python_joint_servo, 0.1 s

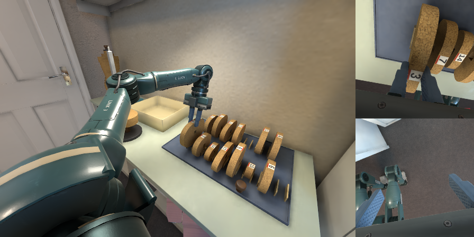R joints 0 106 30 120 -60 106 -141, 301 -358 222, 0 0 -100, 0 -100 0, 110. L joints 115 58 -110 76 -70 106 -152, 460 404 139, -24 -6 -97, 18 -98 1, 21. Torso joints 249. Base. Head 50 28. Camera 88 70 425, 57 68 -47, 77 -64 0
right.servo_j([-0.001, 1.848, 0.521, 2.103, -1.051, 1.848, -2.461])
right.gripper.move(0.110)
left.servo_j([2.009, 1.010, -1.928, 1.328, -1.227, 1.857, -2.654])
left.gripper.move(0.021)
torso.move(0.249)
base.move(0.000, 0.000, 0.000)
head.move(0.872, 0.490)

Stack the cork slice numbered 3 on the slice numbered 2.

left.servo_j([2.089, 1.067, -1.876, 1.335, -1.217, 1.906, -2.620])
left.gripper.move(0.016)
head.move(0.871, 0.490)
